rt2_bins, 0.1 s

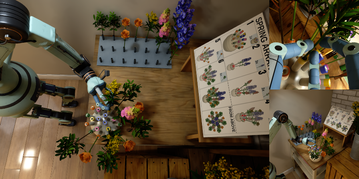R 506 -141 187, 60 -80 -2, -74 -57 36, 15, tips 0 -10 144, 15 10 147, -16 9 147. Base. Camera 589 -324 955, 4 32 -95, 100 1 4

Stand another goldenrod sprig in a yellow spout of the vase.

0 128 128 128 128 128 128 228 128 128 128 129 129 128 128 128 128 128 128 128
